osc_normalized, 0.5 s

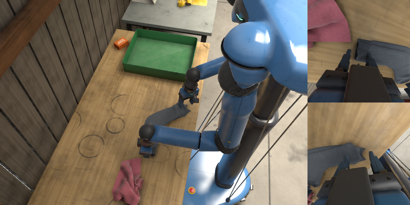R 216 -132 42, 6 5 -100, -79 -61 -8, 62. L 362 192 42, 6 -10 -99, 8 -99 11, 47. Base. Camera 208 746 1222, 13 -58 -81, -98 -21 0

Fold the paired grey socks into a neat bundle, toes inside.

[-0.004, -0.006, 0.012, 0.005, -0.005, 0.000, -0.31, 0.002, 0.007, 0.011, -0.009, 0.055, -0.001, 0.00, 0.000, 0.000, 0.000]
